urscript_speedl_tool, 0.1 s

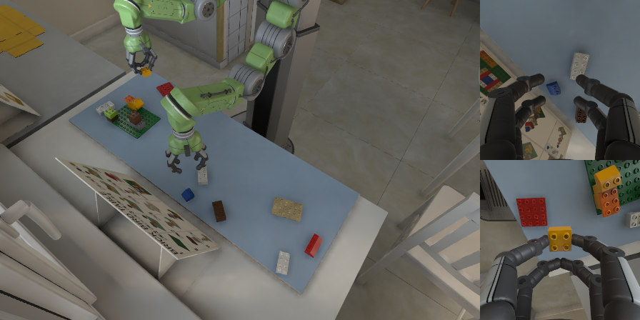R -339 795 1010, 0 100 0, -82 0 -57, 25, tips 18 -20 146, 18 21 146, -18 5 140, -18 -5 141. L -118 795 552, -1 100 0, 97 1 26, 44, tips 19 30 146, 18 -30 147, -18 -30 146, -18 30 147. Base. Camera 919, 5 81 58, 100 -6 0

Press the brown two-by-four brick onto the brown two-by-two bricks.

speedl(in_tool([0.000, 0.000, 0.000, 0.00, 0.00, 0.00]), a=5) # right
rq_move(235) # right
set_thumb([0.000, 0.000, 0.000]) # right
set_index([0.000, 0.000, 0.000]) # right
set_middle([0.000, 0.000, 0.000]) # right
set_ring([0.000, 0.000, 0.000]) # right
speedl(in_tool([-0.255, 0.133, 0.057, -0.01, 0.01, -0.08]), a=5) # left
rq_move(166) # left
set_thumb([0.000, 0.000, 0.000]) # left
set_index([0.000, 0.000, 0.000]) # left
set_middle([0.000, 0.000, 0.000]) # left
set_ring([0.000, 0.000, 0.000]) # left
set_base([0.000, 0.000, 0.00])
